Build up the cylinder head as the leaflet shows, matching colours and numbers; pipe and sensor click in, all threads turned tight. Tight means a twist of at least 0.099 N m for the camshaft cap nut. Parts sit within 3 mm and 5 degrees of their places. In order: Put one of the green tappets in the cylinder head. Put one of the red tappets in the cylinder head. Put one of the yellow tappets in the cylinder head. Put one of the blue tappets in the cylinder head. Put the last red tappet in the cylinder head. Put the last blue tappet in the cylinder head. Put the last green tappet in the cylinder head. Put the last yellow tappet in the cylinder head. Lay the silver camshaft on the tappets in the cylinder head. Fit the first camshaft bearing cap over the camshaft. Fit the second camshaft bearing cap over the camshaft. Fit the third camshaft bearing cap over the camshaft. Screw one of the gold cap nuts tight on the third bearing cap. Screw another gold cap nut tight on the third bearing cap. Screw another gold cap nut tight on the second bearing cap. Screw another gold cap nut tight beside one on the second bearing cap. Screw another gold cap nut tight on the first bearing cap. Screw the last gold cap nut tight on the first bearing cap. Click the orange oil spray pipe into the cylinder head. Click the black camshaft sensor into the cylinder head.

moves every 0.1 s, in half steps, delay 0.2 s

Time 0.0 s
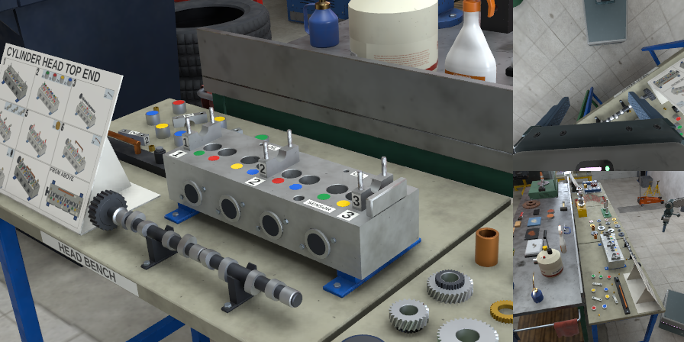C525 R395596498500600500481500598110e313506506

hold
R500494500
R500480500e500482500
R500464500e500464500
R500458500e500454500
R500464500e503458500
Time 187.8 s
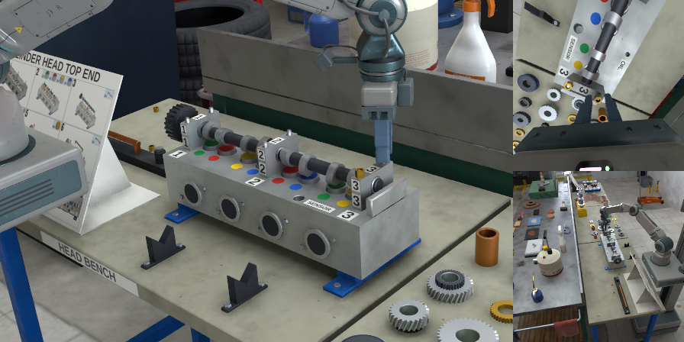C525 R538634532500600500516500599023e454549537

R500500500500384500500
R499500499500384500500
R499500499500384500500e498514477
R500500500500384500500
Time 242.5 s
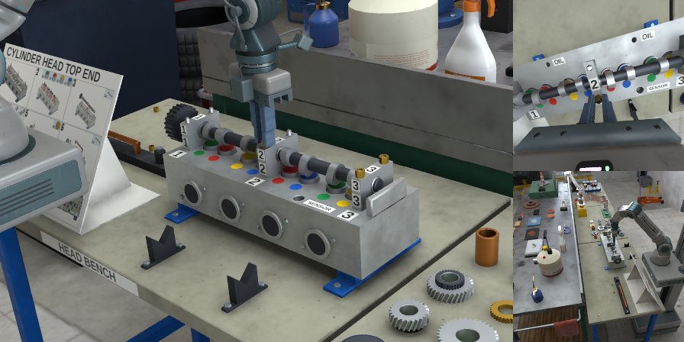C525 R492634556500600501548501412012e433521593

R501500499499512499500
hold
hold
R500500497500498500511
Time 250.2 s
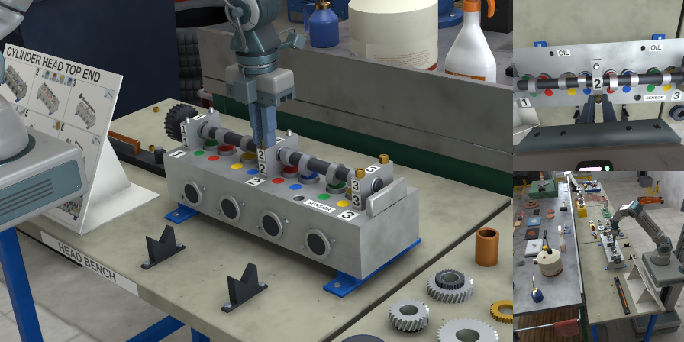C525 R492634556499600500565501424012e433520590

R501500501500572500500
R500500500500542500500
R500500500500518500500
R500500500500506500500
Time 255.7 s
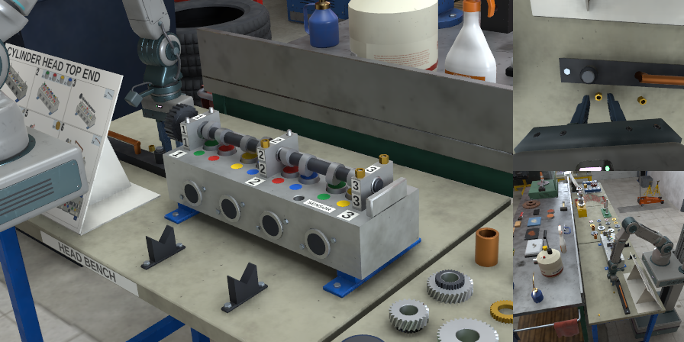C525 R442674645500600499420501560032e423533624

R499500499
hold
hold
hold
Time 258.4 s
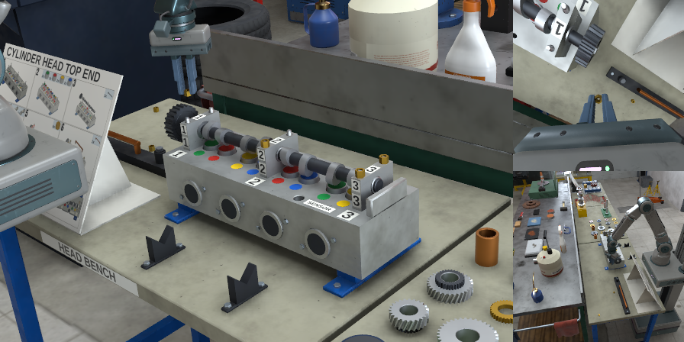C525 R456633626500600500401500511012e414507588

R572470416500428500500
R572478416500428500500
R572484413500426500500
R573490414500426500500
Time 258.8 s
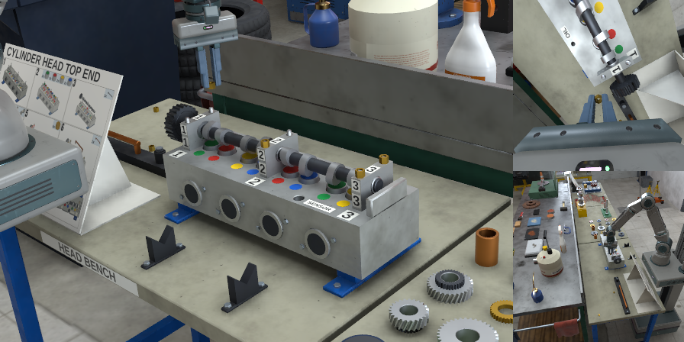C525 R470625609499600500408499462012e416505575

R573492411500426500500
R573500411500426500500
R573506414500426500500e540532435
R572516416500426500500
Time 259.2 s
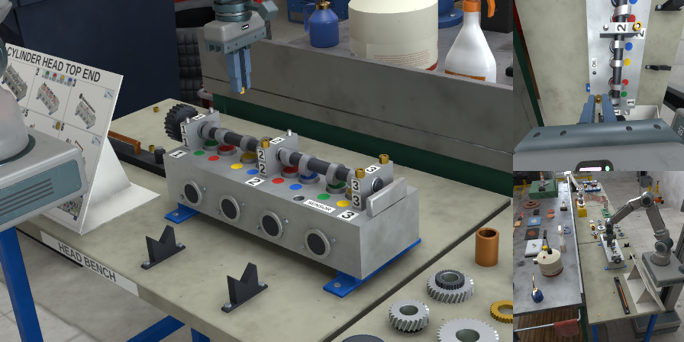C525 R485622590499600500440499420012e422508563

R567524420500432500500
R548534440501450499500
R528540465500470497500
R512526486499486499500
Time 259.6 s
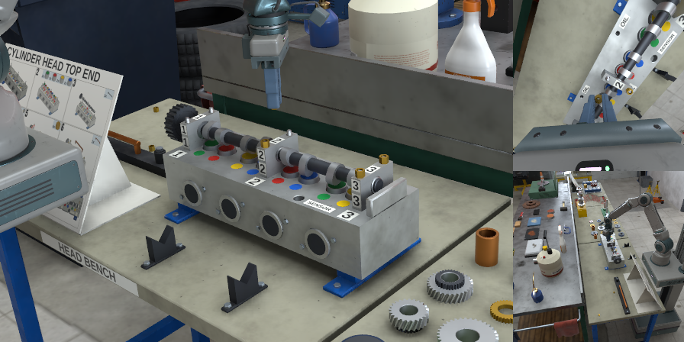C525 R499625572498600500488499401012e431516550

hold
hold
R499500501
hold
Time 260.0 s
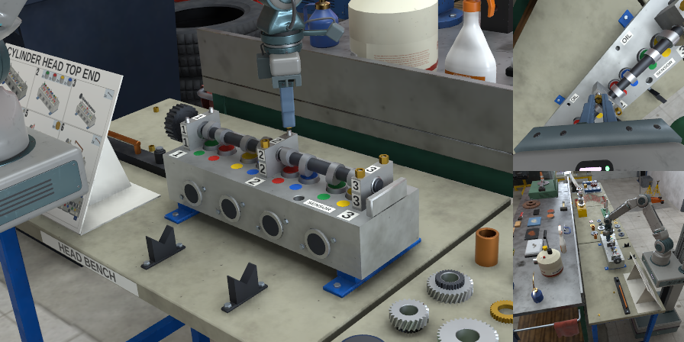C525 R503631567499600499502499400012e435520546

hold
hold
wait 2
R500502500501500499500
R500506500
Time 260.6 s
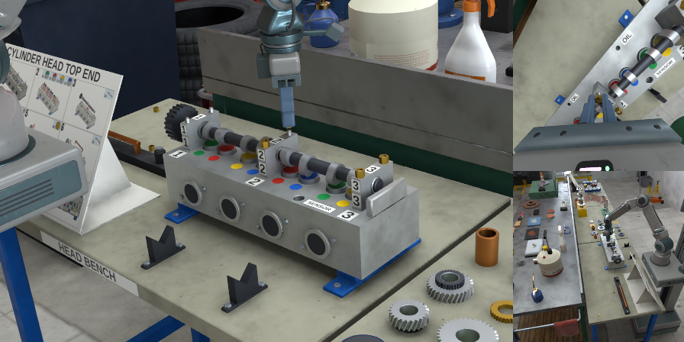C525 R503631567499600499502499400012e435520546

R500508500
R500512500
R500510500
R500508500
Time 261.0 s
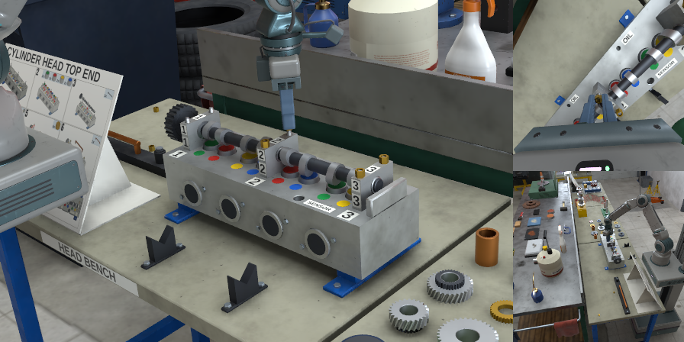C525 R503632567500600500502500400012e435520546

R500504500
hold
hold
R500504500500546500500
R500504500500592500500
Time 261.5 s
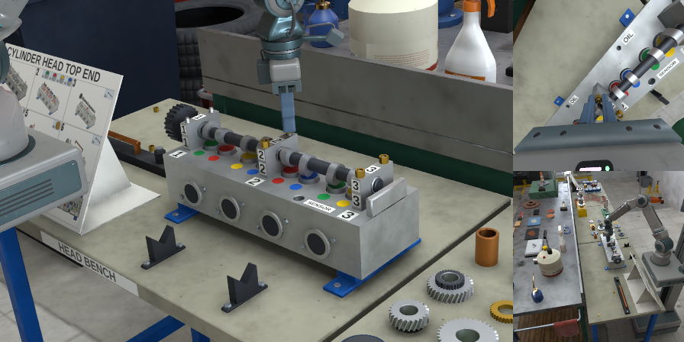C525 R503633567500600500502500400012e436521546

R500504500500614500500
R500502500500616500500
R500502500500618500500
R501502501500618500500
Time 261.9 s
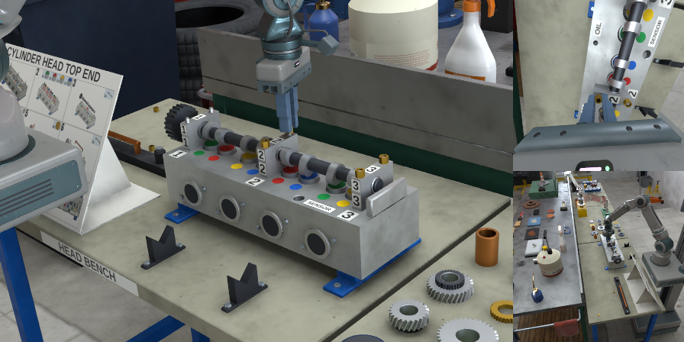C525 R503633567500600500452500412012e436520551

R501502501500616500500
R501502501500616500500
R501502501500616500500
R501502501500616500500
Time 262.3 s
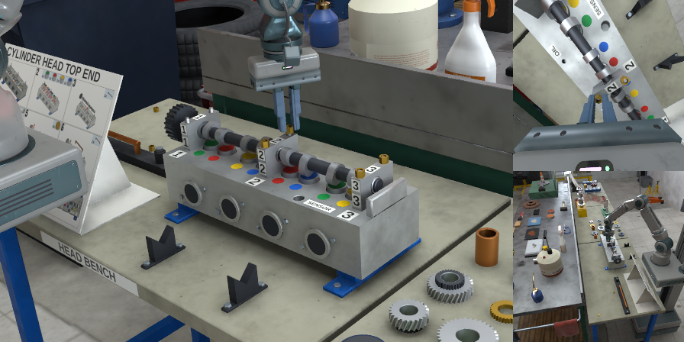C525 R503633567500600500401500487012e435518559

R500502500500618500500
R500502500500618500500
R501502501500616500500
R501502501500616500500
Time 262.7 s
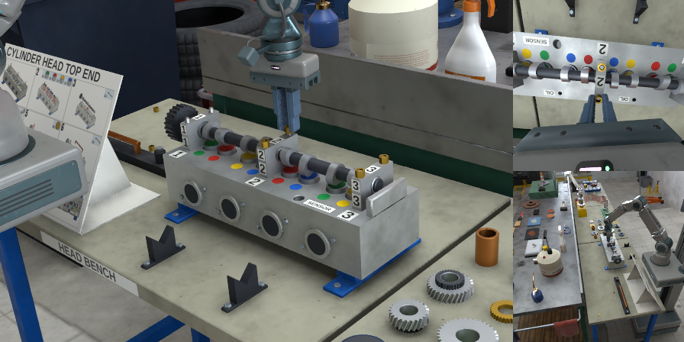C525 R503633567500600500425500566012e435518567

R501502501500616500500
R501502501500616500500
R500502500500616500500
R500502500500616500500
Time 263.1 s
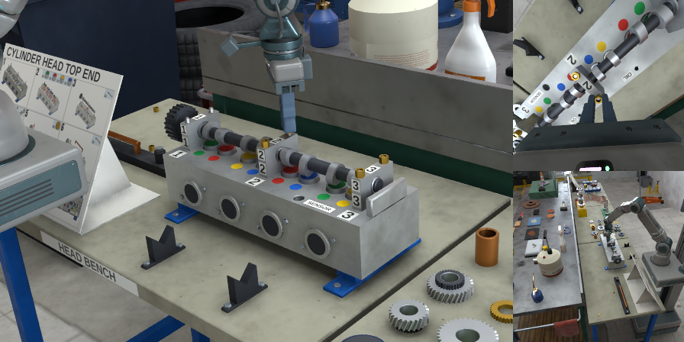C525 R503633567500600499498501600012e435518574

R500502500500616500500
R501500501500616500500
R501500501500616500500
R501500501500614500500
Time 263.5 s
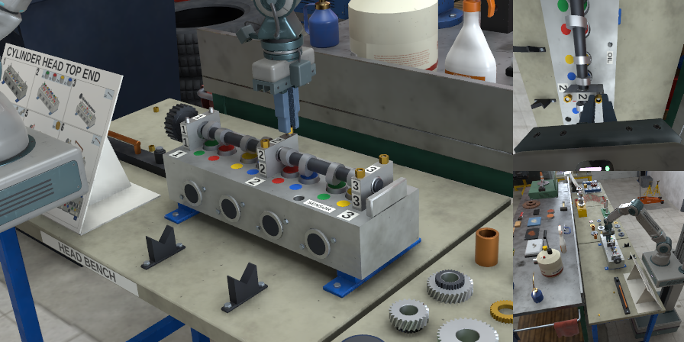C525 R503633567500600500573501568012e435520582

R501500501500614500500
R500500500500616500500
R500500500500616500500
R500500500500616500500
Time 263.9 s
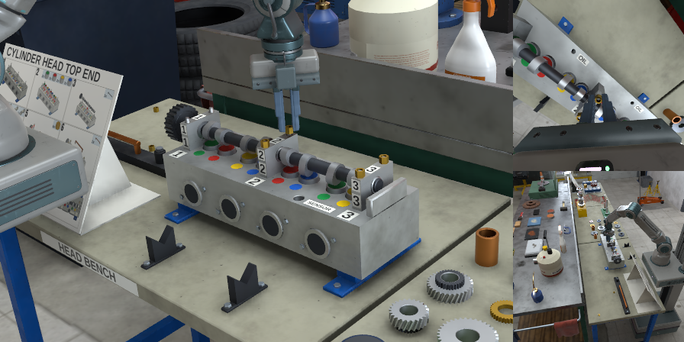C525 R503633567499600500600501502012e436522590

R500500500500616500500
R500500500500616500500
R500500500500614500500
R500500500500608500500
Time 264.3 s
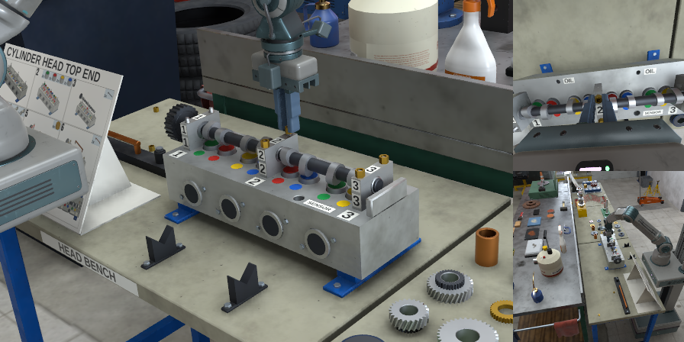C525 R503633567500600500568500427012e436526599

R500500500500570500500
hold
hold
hold
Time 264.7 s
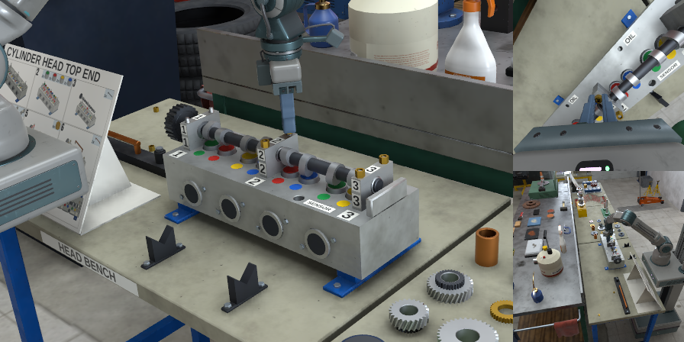C525 R503633567500600500503500400012e436531605

R501500501500500500511
hold
R500500500
hold
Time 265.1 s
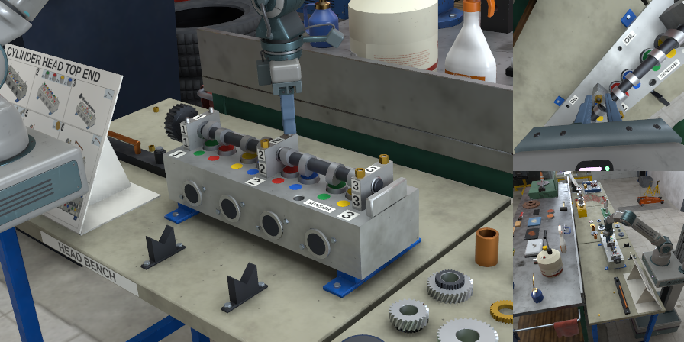C525 R503633567500600500502500400023e436531605

R499500499500476500500
R500500500500432500500e499488484
R500500500500398500500
R500500500500384500500
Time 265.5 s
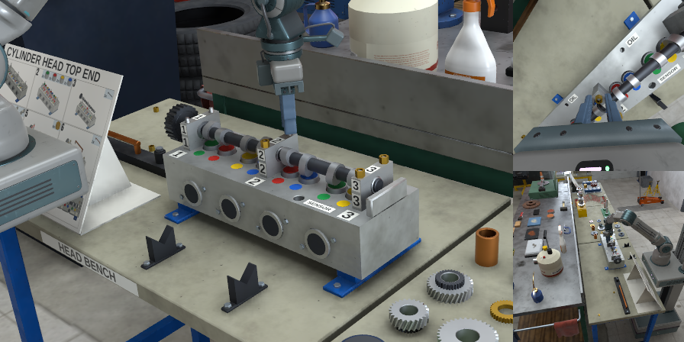C525 R503633567500600500515500401023e436530605

R499498499500384500500
R499500499500384500500
R500500500500384500500
R500500500500384500500
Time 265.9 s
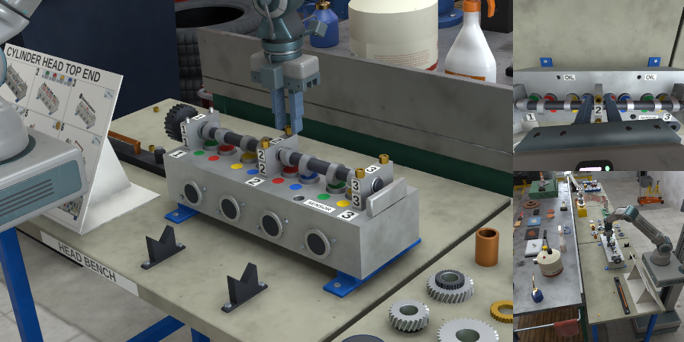C525 R503633567500600500582500443023e436526598

R500498500500384500500
R500498500500384500500
R500500500500384500500
R500500500500386500500
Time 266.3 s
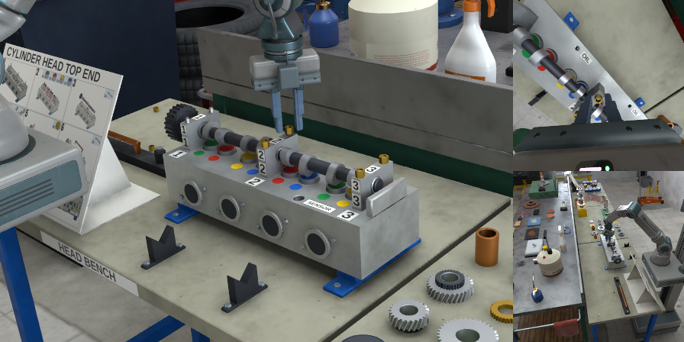C525 R503633567500600500597501524023e436522590

R500500500500386500500
R499500501500384500500
R500500500500384500500
R500500500500384500500
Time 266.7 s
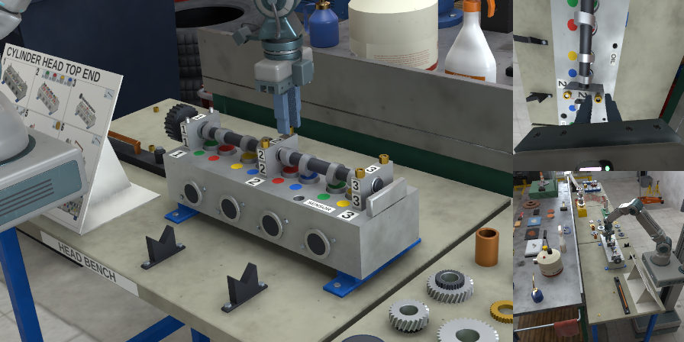C525 R503633567500600499548501588023e435520582

R500500500500384500500
R499500499500384500500
R499500499500386500500
R500500500499386501500
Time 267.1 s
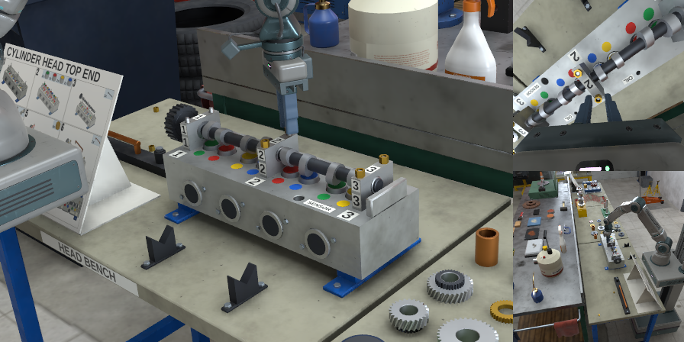C525 R503633567500600499466501594023e435518574

R500500500499384501500
R500500500500384500500
R500500500501384501500
R499500501500386500500
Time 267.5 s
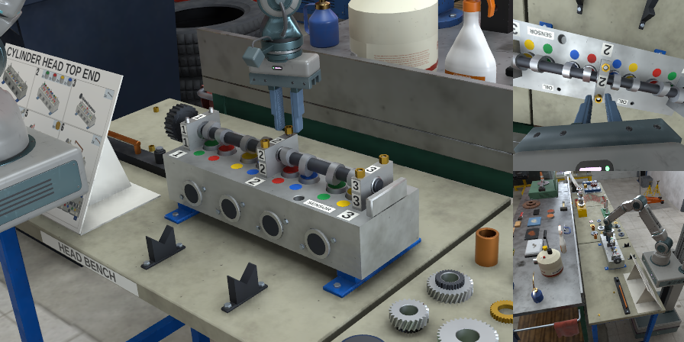C525 R503633567500600499407500538023e435518566

R499500501500386500500
R500500500500384500500
R500500500500384500500
R500500500500384500500
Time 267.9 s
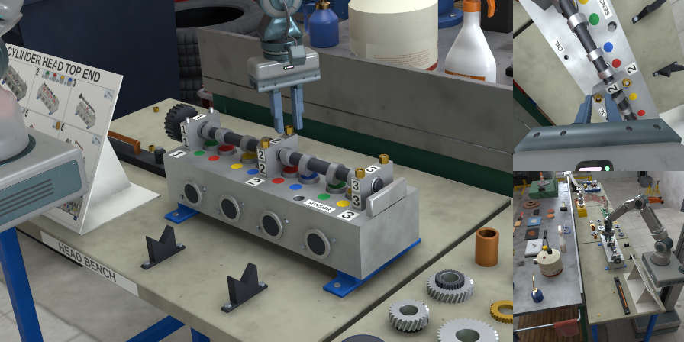C525 R503633567500600499410500457023e435518558

R500500500500384500500
R499502499501386501500
R500500500501410501500
R500500500500454500500
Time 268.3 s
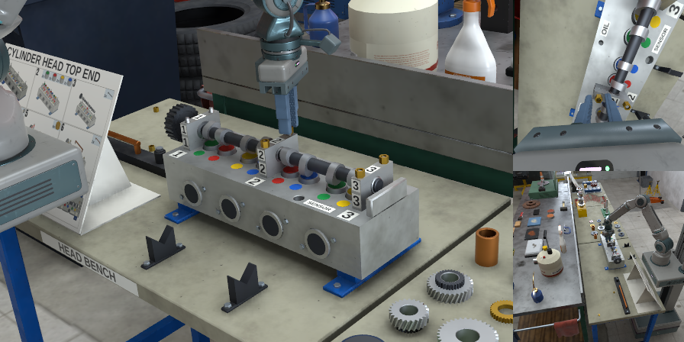C525 R503633567500600500472500404023e436520550

hold
hold
hold
R500500500500500500486
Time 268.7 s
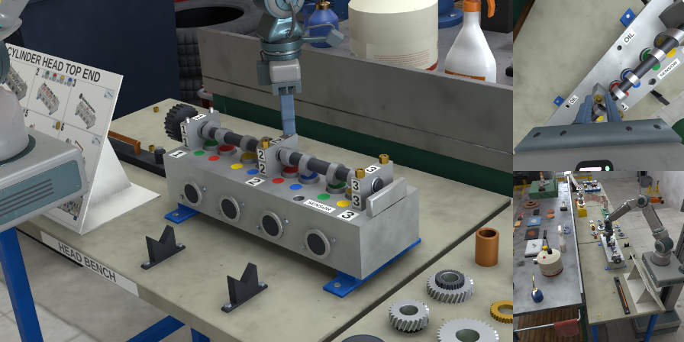C525 R503634567500600500502500400023e436521546

hold
hold
R500500500500500500495
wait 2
R500500500500526500504
R500500500500570500500
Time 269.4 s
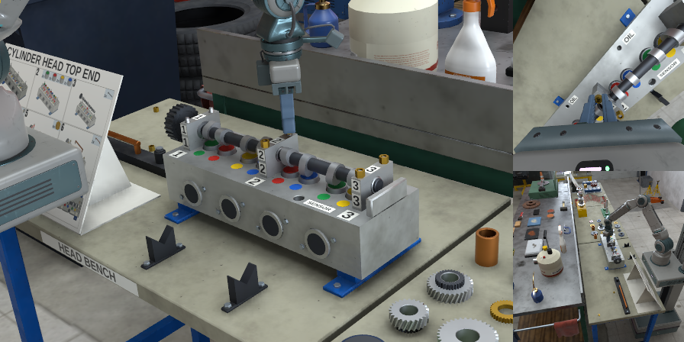C525 R503634567500600500502500400012e436521546

R500500500500602500500
R500500500500614500500
R500500500500616500500
R500500500500616500500
